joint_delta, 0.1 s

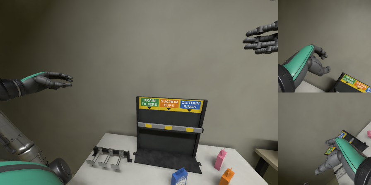R joints 89 45 -30 113 -97 71 -53, 407 -60 785, 14 99 0, 94 -14 -30, 96, tips 15 -12 123, 21 106 124, 4 106 125, -13 107 122, -28 104 102. L joints 28 36 72 125 64 -99 46, 284 534 625, 87 -42 -25, -49 -80 -35, 34, tips 15 -22 124, 24 -70 126, 6 -72 125, -10 -40 66, -21 -39 60. Torso joints 409. Base. Head 30 16. Camera 85 47 695, 83 48 -28, 50 -86 0

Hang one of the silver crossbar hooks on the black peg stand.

L460455509471511500402498t500497500i500502500m500501500r500500499l500500499 B500500500
